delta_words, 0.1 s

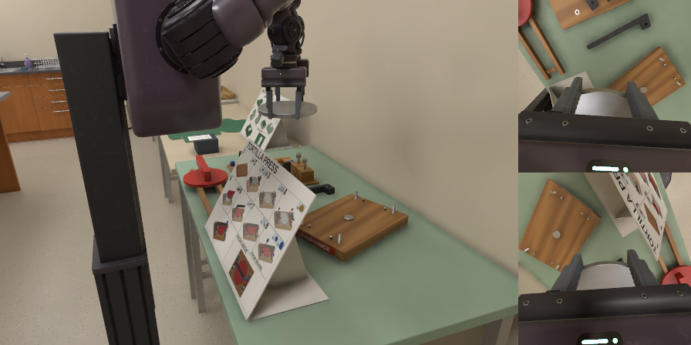R 60 227 991, -1 100 -4, -99 0 16, 61. L 89 224 1166, 0 100 3, 99 0 -14, 60. Base. Camera 1396, -1 37 93, 100 2 0

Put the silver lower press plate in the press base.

R right 10 down 6 away 7 tipaway 2 close 1 L right 6 down 10 near 15 tipnear 2 cw 1 close 1 B500500500
